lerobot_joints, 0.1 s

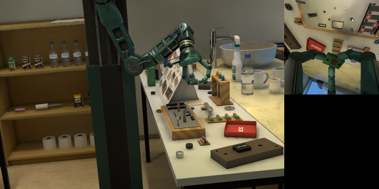R joints -84 13 115 -54 -113 -95, 231 371 990, 21 27 -94, -91 41 -8, 36, tips 0 -26 136, 23 13 136, -23 13 136. Torso joints 758. Base. Camera 1736 48 1373, -96 5 -26, 7 100 -7
{"j1.pos": -83.5, "j2.pos": 13.1, "j3.pos": 114.6, "j4.pos": -53.9, "j5.pos": -112.9, "j6.pos": -94.5, "grip.pos": 24, "thumb_x.pos": 0.0, "thumb_y.pos": -25.7, "thumb_z.pos": 136.0, "index_x.pos": 22.7, "index_y.pos": 13.1, "index_z.pos": 136.0, "middle_x.pos": -23.1, "middle_y.pos": 13.3, "middle_z.pos": 136.0, "t1.pos": 758.3, "forward.pos": 0.0, "left.pos": 0.0, "turn_left.pos": 0.0}

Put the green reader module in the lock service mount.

{"j1.pos": -80.4, "j2.pos": 8.4, "j3.pos": 115.7, "j4.pos": -49.8, "j5.pos": -113.0, "j6.pos": -101.4, "grip.pos": 14, "thumb_x.pos": 0.0, "thumb_y.pos": -24.7, "thumb_z.pos": 135.2, "index_x.pos": 11.7, "index_y.pos": 11.1, "index_z.pos": 130.1, "middle_x.pos": -11.1, "middle_y.pos": 11.3, "middle_z.pos": 129.9, "t1.pos": 758.3, "forward.pos": -0.2, "left.pos": 0.0, "turn_left.pos": 0.0}
